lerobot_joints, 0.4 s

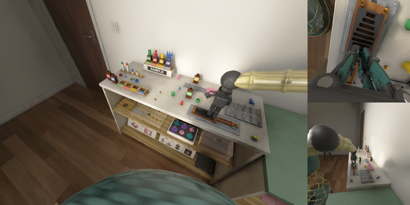R joints 126 52 44 120 -79 -66 -13, 634 -262 52, 1 0 -100, 94 -33 1, 11. Torso joints 592. Base. Head 10 45. Camera 130 13 592, 69 12 -71, 17 -99 0
{"j1.pos": 126.2, "j2.pos": 51.7, "j3.pos": 44.3, "j4.pos": 120.2, "j5.pos": -78.6, "j6.pos": -65.9, "j7.pos": -13.2, "grip.pos": 10, "t1.pos": 591.6, "forward.pos": 0.0, "left.pos": 0.0, "turn_left.pos": 0.0, "pan.pos": 9.6, "tilt.pos": 45.3}

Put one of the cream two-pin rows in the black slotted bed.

{"j1.pos": 126.0, "j2.pos": 51.5, "j3.pos": 44.2, "j4.pos": 120.1, "j5.pos": -78.8, "j6.pos": -65.6, "j7.pos": -13.0, "grip.pos": 2, "t1.pos": 591.7, "forward.pos": 0.1, "left.pos": 0.0, "turn_left.pos": 0.0, "pan.pos": 9.6, "tilt.pos": 45.3}
